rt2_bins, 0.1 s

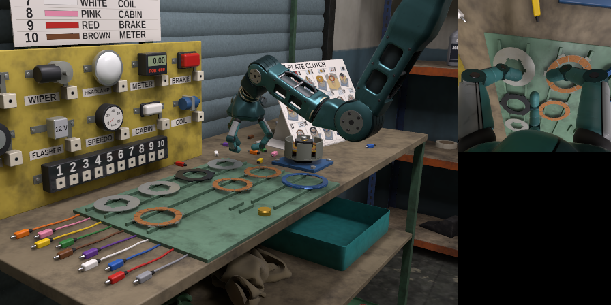R 551 -30 64, 10 -4 -99, -90 42 -11, 44, tips 0 -31 137, 26 15 136, -26 15 136. Base. Camera -205 1055 414, 57 -78 -26, -80 -60 1

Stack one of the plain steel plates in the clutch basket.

0 131 132 125 125 128 133 183 128 128 126 130 130 129 126 130 129 128 128 128
